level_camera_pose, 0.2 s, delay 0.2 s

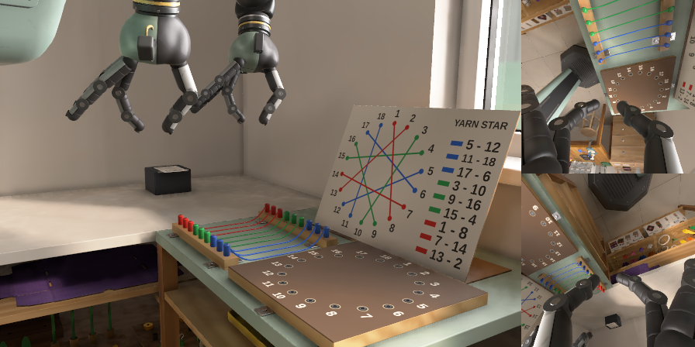R -151 39 673, -12 96 24, -98 -8 -17, 23, tips 0 -21 145, 23 102 129, 0 20 147, -23 102 129. L -15 39 857, -3 96 -27, 98 8 18, 24, tips 0 22 145, 23 -102 130, 0 -20 146, -23 -102 130. Base. Camera 313, 0 17 99, 100 0 0
R462510418488596524402492483023t500500500i500500500m500500500r500500500 L496510464497596473598508518024t500500500i500500500m500500500r500500500 B500500500

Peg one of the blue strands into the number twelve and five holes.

Rt500499501 Li500499499r500499499 B546591407
